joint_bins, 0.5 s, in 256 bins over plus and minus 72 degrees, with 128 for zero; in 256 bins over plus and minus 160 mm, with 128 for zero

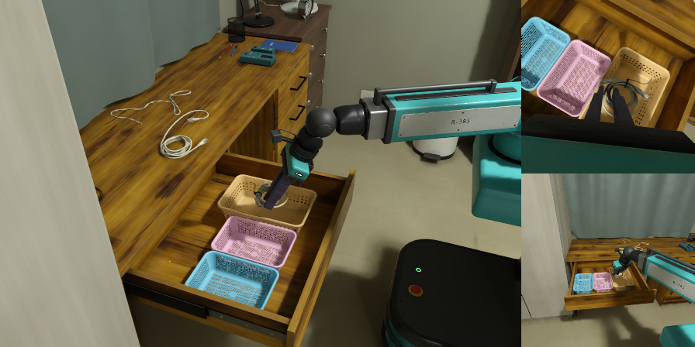R joints -28 89 23 -3 -62 7, 643 299 107, 42 17 -89, 38 -93 1, 21. Torso joints 460. Camera 317 1175 878, 30 -75 -59, -93 -36 -1

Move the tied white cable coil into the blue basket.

127 131 133 129 124 125 31 128
